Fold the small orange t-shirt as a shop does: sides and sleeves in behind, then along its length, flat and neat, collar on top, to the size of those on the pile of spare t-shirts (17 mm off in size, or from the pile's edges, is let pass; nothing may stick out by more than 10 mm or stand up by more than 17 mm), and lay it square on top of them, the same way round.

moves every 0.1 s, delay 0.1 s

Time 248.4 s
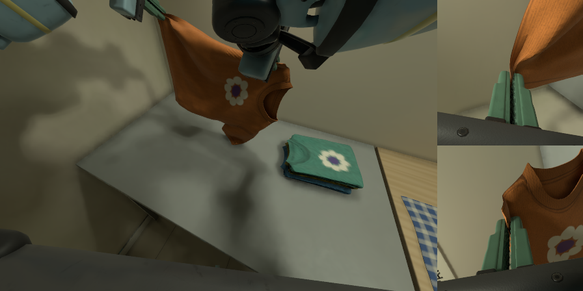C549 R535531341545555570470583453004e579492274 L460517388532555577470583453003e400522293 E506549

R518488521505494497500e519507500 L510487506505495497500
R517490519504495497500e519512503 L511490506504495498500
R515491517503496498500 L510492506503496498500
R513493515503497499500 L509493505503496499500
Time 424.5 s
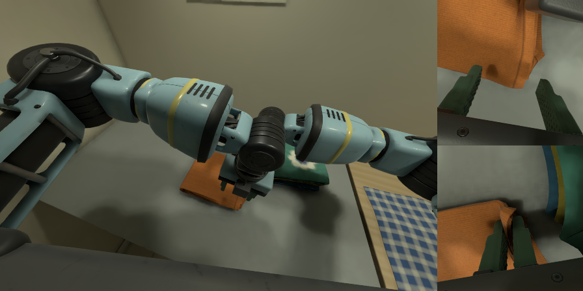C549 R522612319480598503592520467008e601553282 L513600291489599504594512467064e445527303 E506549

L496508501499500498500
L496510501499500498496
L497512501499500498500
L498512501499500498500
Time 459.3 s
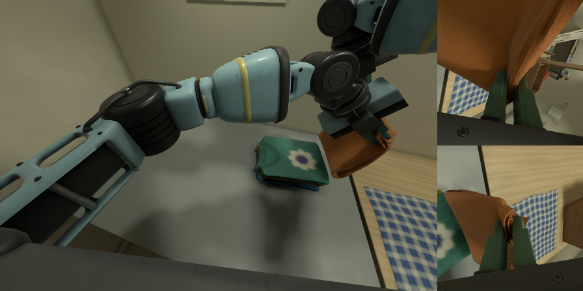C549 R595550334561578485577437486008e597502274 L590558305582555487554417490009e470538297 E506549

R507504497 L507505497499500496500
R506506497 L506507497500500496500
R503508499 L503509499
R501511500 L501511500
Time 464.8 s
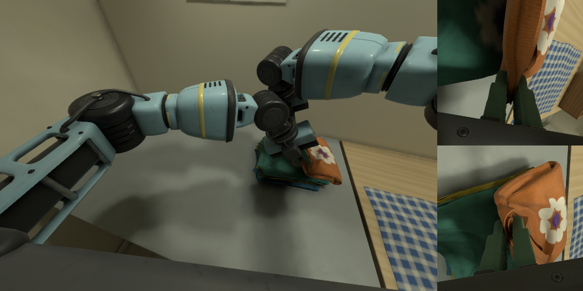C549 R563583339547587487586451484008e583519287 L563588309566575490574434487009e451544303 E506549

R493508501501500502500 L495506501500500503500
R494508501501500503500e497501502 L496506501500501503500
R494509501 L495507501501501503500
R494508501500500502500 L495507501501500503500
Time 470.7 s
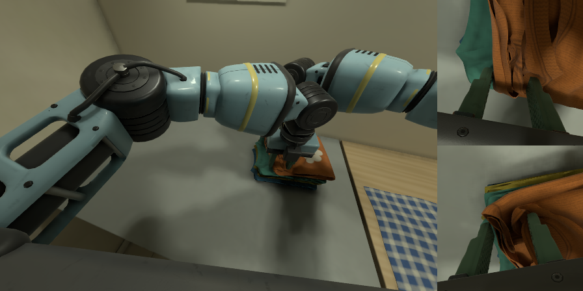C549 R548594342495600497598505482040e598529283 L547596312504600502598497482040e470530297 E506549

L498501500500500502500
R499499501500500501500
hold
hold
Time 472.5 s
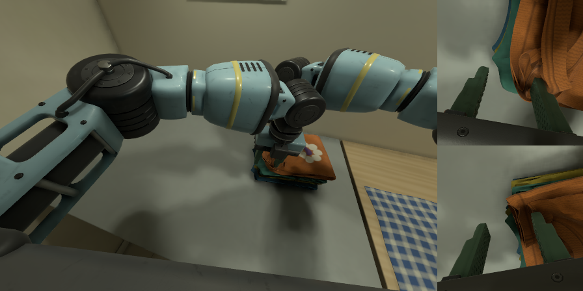C549 R540593343486599499597514482049e596529284 L536595313495600504598506482050e464529299 E506549

R491502501500500501500 L487501503500500501500
R491501501500500501500 L487501502500500501500
R491499502500500501500 L487501503
R491499502 L488501502500500501500
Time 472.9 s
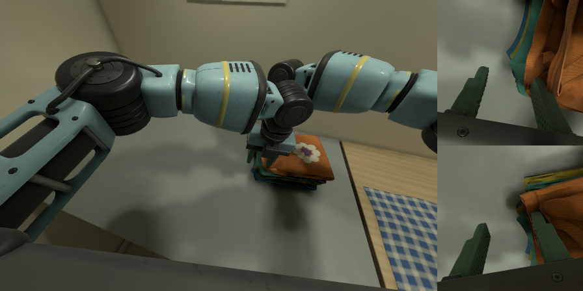C549 R536594344484599499597515482049e593530286 L531596315494600504598507482049e459529300 E506549

R490500502 L487500503
R489501502 L487500503500500500500e487495503
R489500502 L486500503500500499500
R489500502500500499500 L487500502499500499500
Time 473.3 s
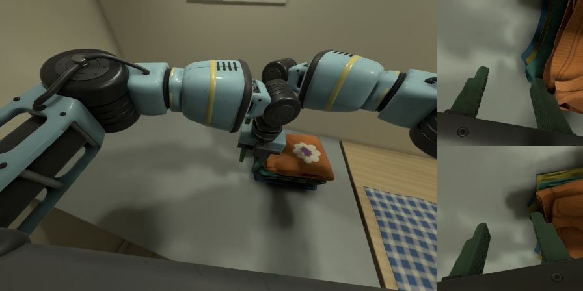C549 R531594345484599499597516482049e589531287 L525596316493600505598508482050e454528301 E506549

R489499502 L489499502499500498500
R490500502500500498500 L490500502499500497500
R491497502500500497500 L491497502499500496500
R492493501499500496500 L491493502499500494500
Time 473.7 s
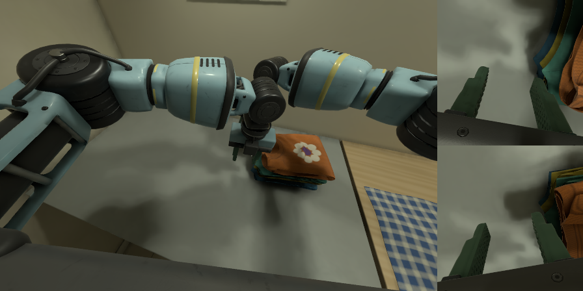C549 R527593346486599499597514482049e585531288 L520596317496600503598504482050e447527302 E506549

R492489501499500496500e484489502 L493490501499500493500
R494487501499500495500 L494487501499500492500
R496487501499500495500 L497487501498500492500
R498489500499500495500 L498489500498500492500
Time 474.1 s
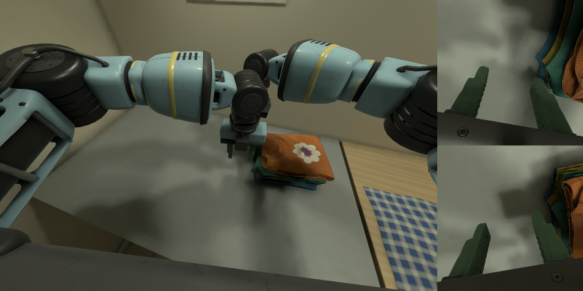C549 R523589347492600498598508482049e578528290 L517592318506600502598494482050e438527303 E506549

R500488501500500495500 L500488500499500493500
R501488500499500495500 L501488500499500494500
R501488499499500495500 L502488499498500494500
R501488500499500496500 L502489499498500494500
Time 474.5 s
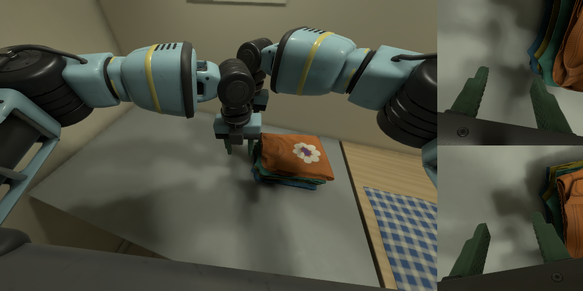C549 R523584347500600497598500482049e573525290 L517587318517599500597483482050e432527303 E506549

R502489500499500496500 L503489499499500494500
R503491499499500496500 L504490499499500495500
R503492499500500497500 L504491499499500496500
R503493500500500497500 L505492500500500497500
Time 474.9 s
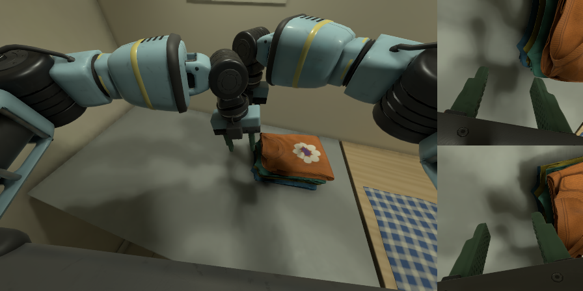C549 R524580346505600496598494482049e570522290 L518583317525597498595475483050e429528303 E506549

R502494500 L504495500500500497500
R502496500499500499500 L503496499
R501498500
R500500500500500499500
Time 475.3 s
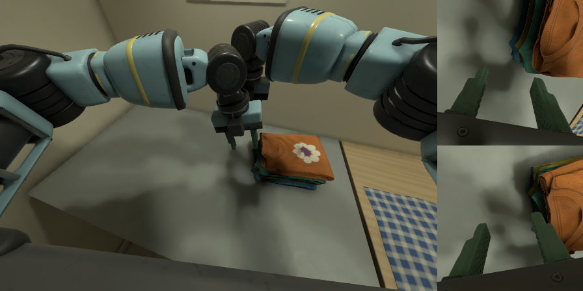C549 R525577346509599495598491482049e569521289 L520580317530596498594471483050e428528303 E506549

hold
hold
R507498499500500501497 L505498499500500500497
R514497499500500501490 L511496496500500500490
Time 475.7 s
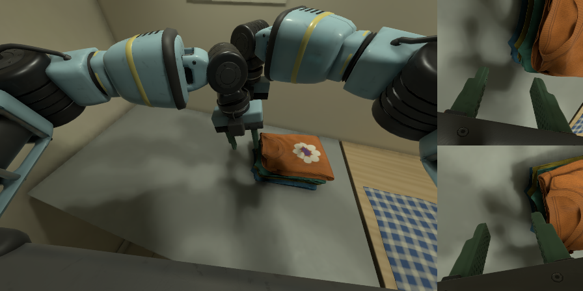C549 R525577346510599495598490482049e569521289 L520579317530596498594471483050e428528303 E506549

R523495499500500502500e522493495 L519494494e519492499
R528494498500500502492 L522493493500500501492
R531492498501500502500 L524492492501500501500
R530492498501500502493 L525492492501500501493
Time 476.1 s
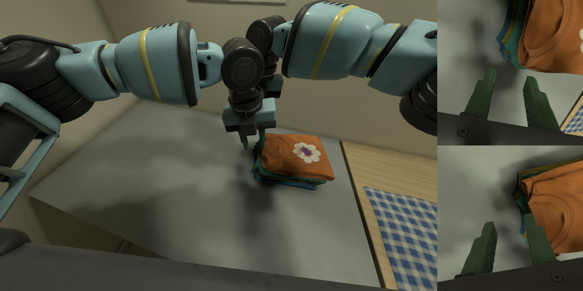C549 R534575346507600495598492482031e577519288 L527577315529596498594471483031e435525303 E506549

R531493499500500502500 L525492491
R531493499500500502493e524496491 L524492491500500501492
R531493498500500502500e524495489 L524492492501500501500
R531492498500500502493e522496490 L524492492501500501493
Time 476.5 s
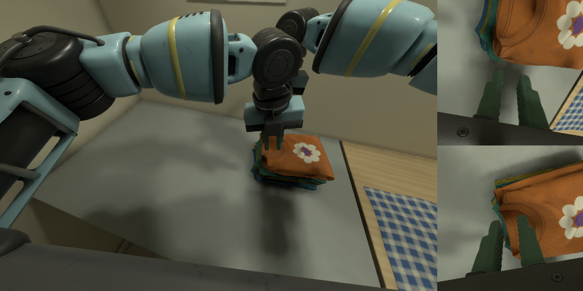C549 R547571345504600496598495482017e589517284 L538573311527596498595473483016e446523302 E506549

R530493498500500502500 L524492492501500501500
R529493498501500502500 L523493492
R524495499500500502500 L519495493500500501500
R517496500 L514495496
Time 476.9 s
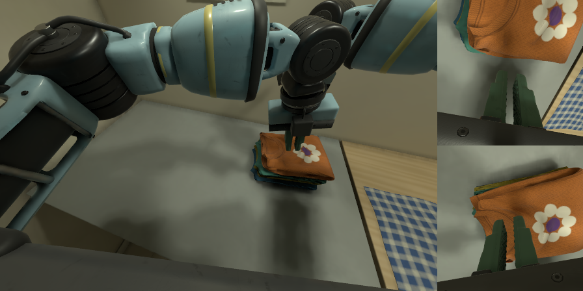C549 R560568344501600497598499482010e599516280 L548570308526597500595474482009e458520299 E506549

R508498500 L507497498
R502499500500500500503 L501499500501499500503
L499500500501500500503
R500500499500500500495 L500500500500500500496e499497499
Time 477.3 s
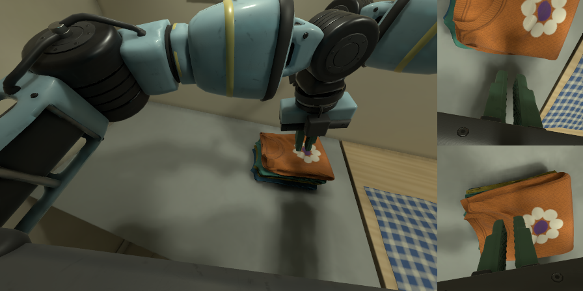C549 R565567344499600496598500482013e602517278 L552568307525597500595475483012e462520298 E506549

Le500497499
R501500500
L500500500
hold
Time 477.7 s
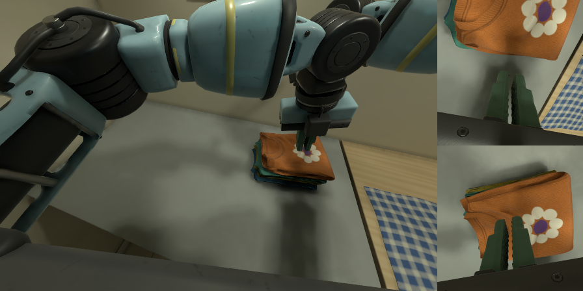C549 R565567344499600497598500482007e602516278 L552568307525597500595475483006e462519297 E506549

hold
R502501499499500499500 L504501501501500498500
R505503497497500497500 L509503502501499495500
R508506494495501496500 L515505503501499492500
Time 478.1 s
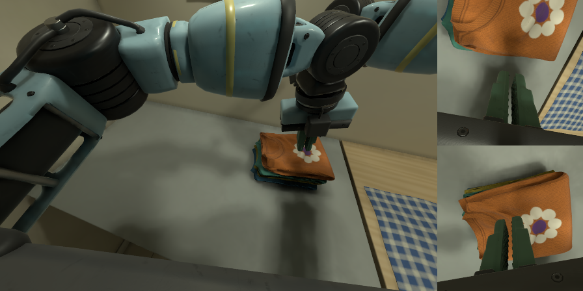C549 R566567343500600495598499482007e602517278 L553568307527596501595473483006e462519297 E506549

R510508493494501495500 L519507505502499490500
R511510492493500495500 L521509505502498490500
R511511491493500495500 L521510505502498490500
R510513491494501495500e499502501 L520511506502499490500
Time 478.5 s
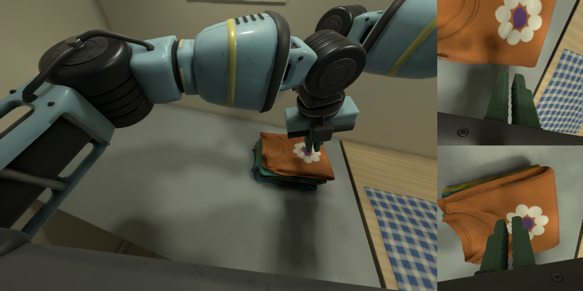C549 R570571340507599486598490482007e601518279 L561572309540591504591461484006e463523298 E506549

R510514491494501495500e499502501 L518513506502499491500
R509514492494500497500e500503500 L516514505502498493500
R508515492495500498500e502507501 L515514505502498494500
R507515492496501498500 L513514505502499495500
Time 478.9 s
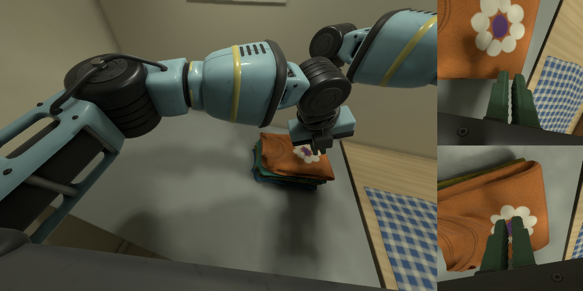C549 R575577336513596477597483482007e601519280 L569578311551586508586451485006e464529299 E506549

R506515491496501499500 L511515505502499497500
R506517491496501499500 L510517506e508507497
R506519491497500500500 L509519506501499499500
R505521491498500501500 L507521505501499499500
